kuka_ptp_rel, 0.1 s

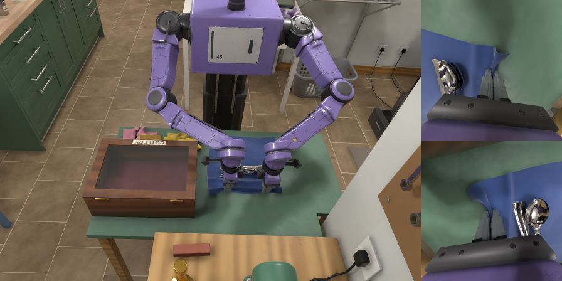R joints 53 9 115 71 -93 -112 -1, 534 -15 13, 1 1 -100, -100 1 -1, 8. L joints 65 30 98 82 -81 -98 -9, 539 126 13, 1 0 -100, 100 -1 1, 6. Torso joints 834. Base. Camera 1150 -117 931, -68 3 -73, 0 100 4

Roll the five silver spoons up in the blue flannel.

R: PTP_REL {A1 0.14, A2 0.59, A3 -0.33, A4 1.66, A5 -0.06, A6 -0.41, A7 0.94}
R: GRIP(8.6)
L: PTP_REL {A1 0.31, A2 0.98, A3 -0.15, A4 2.07, A5 -0.59, A6 0.14, A7 1.09}
L: GRIP(3.4)
